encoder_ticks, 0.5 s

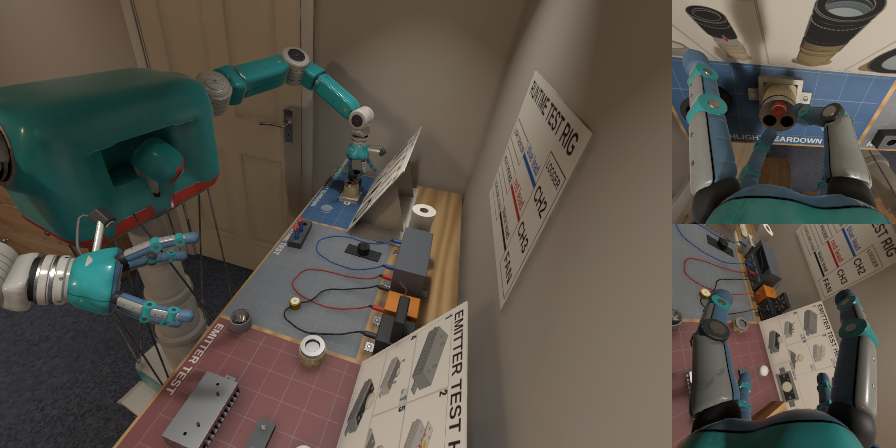R joints 25 76 -21 127 86 -30 80, 465 -223 312, 60 72 -34, 79 -60 12, 126, tips 0 -73 123, 72 0 123, 0 72 123, -72 0 123. L joints 54 96 -81 88 -77 62 -29, 369 602 108, -1 -1 -100, 86 -51 0, 29, tips 0 21 123, 90 0 114, 0 -21 123, -89 0 114. Torso joints 532. Base. Camera 804 -423 664, -36 73 -58, 88 47 5
2337,2910,1810,3491,3021,1710,2958,126,0,-73,123,72,0,123,0,72,123,-72,0,123,2665,3143,1131,3053,1176,2758,1712,29,0,21,123,90,0,114,0,-21,123,-89,0,114,532,0,0,2048

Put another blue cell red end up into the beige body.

2337,2910,1810,3490,3022,1710,2958,126,0,-73,123,72,0,123,0,72,123,-72,0,123,2694,3164,1158,3298,1073,2777,1984,30,0,22,123,93,0,111,0,-22,123,-93,0,111,532,0,0,2048
